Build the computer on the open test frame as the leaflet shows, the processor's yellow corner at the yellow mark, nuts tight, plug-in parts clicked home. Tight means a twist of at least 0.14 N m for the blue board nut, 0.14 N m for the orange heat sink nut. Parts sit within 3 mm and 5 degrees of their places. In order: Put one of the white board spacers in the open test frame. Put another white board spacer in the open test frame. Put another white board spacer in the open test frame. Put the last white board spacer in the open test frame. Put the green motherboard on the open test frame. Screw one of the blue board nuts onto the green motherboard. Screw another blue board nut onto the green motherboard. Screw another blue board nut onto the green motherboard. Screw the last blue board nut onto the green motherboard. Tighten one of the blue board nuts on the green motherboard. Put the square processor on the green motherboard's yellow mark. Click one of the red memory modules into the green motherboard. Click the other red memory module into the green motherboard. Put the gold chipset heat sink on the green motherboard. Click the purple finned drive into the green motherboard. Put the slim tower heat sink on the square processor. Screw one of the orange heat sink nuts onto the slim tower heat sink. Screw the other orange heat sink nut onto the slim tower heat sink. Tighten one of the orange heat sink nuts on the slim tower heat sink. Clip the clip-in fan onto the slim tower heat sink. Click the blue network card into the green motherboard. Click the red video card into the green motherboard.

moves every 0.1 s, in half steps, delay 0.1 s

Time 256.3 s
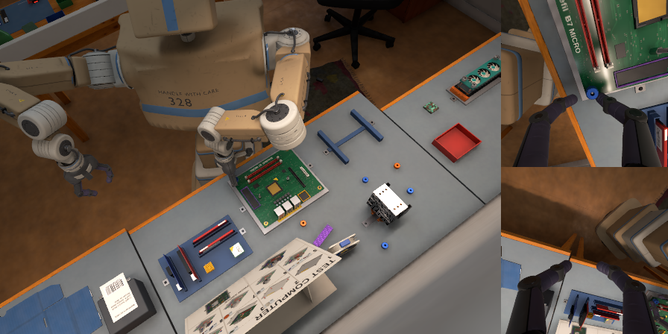C562 R365718355500600500565500576038t500472646i500527647e323635386 L458754378501600500532499405027t500525647i500481646e503660365

L520498449t500496499
L514498475t500501500
hold
hold
L513498513i500502500
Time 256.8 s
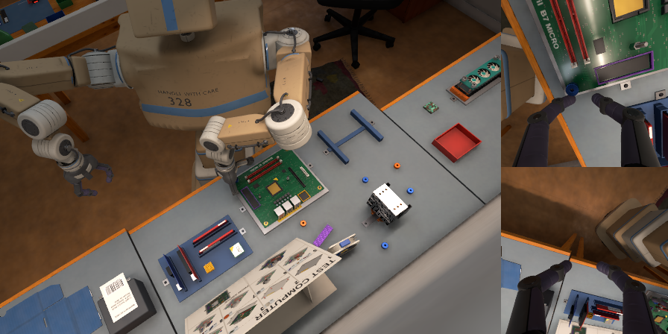C562 R365718356500600500565500576038t500472646i500527647e323635386 L460754370501600500532500405024t500520646i500479647e506660364

L527498520i500503500
L539498517
L543498511i500506499
L520498531i500510497
L490498555i500511497e468496502
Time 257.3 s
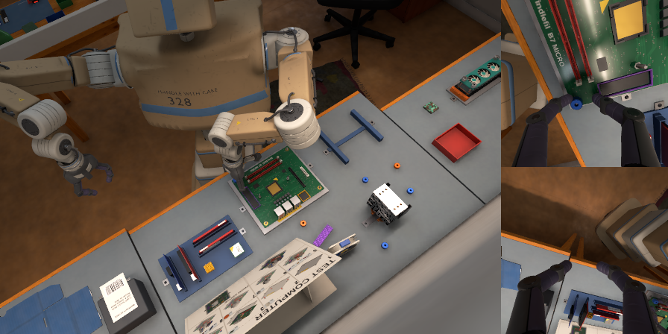C562 R365718356500600500565500576038t500472646i500527647e323635386 L466754374500600499532499405027t500520646i500476648e512660364

L473498538i500504499
L472498504i500499500
L462498493t500497500
L462498495t500494499
L486498473t500491498
